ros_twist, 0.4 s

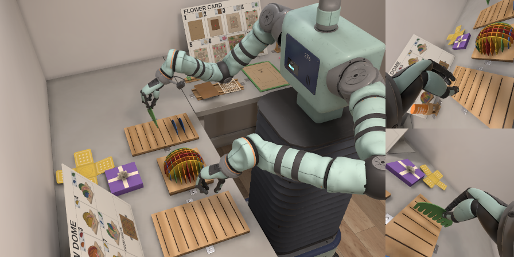R 552 -230 155, 10 0 -99, 99 -6 10, 0, tips 12 34 104, 14 45 106, 5 37 55. L 486 227 170, 0 0 -100, -88 48 0, 13, tips 13 -26 104, 18 -52 105, 3 -52 105. Base. Camera 721 828 972, -22 -72 -66, -94 33 -4

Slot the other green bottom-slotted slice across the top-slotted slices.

right_twist: {linear: {x: -0.029, y: 0.174, z: 0.040}, angular: {x: 0.01, y: -0.01, z: 0.97}}
right_gripper: {position: 0.000}
right_thumb: {thumb_x: 0.000, thumb_y: 0.000, thumb_z: 0.000}
right_index: {index_x: 0.000, index_y: 0.000, index_z: 0.000}
right_middle: {middle_x: 0.000, middle_y: 0.000, middle_z: 0.000}
left_twist: {linear: {x: 0.000, y: 0.000, z: 0.000}, angular: {x: 0.00, y: 0.00, z: 0.00}}
left_gripper: {position: 0.014}
left_thumb: {thumb_x: 0.000, thumb_y: 0.000, thumb_z: 0.000}
left_index: {index_x: 0.000, index_y: 0.000, index_z: 0.000}
left_middle: {middle_x: 0.000, middle_y: 0.000, middle_z: 0.000}
cmd_vel: {linear: {x: 0.000, y: 0.000}, angular: {z: 0.000}}
